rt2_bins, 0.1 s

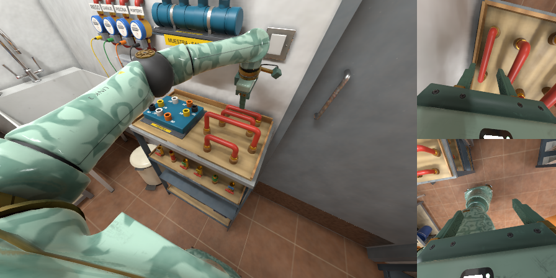R 320 -199 351, 0 0 -100, 0 -100 0, 110. L 672 104 126, 23 -2 -97, -97 6 -23, 48. Camera 156 33 446, 61 28 -74, 42 -91 0

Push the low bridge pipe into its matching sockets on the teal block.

0 128 128 128 128 128 128 0 128 128 127 127 127 126 144
